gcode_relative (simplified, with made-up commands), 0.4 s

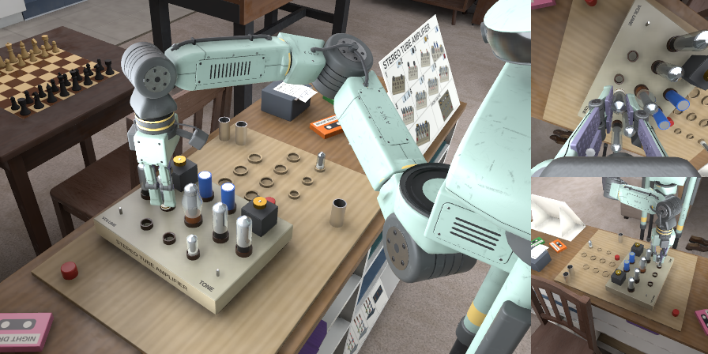R 679 105 194, -1 -1 -100, 44 -90 0, 19. Base. Camera 170 595 785, 40 -67 -62, -84 -54 4

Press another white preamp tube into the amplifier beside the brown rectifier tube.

G91 G1 X0.2 Y3.1 Z-53.4 A0.0 B0.0 C0.0 S9.1
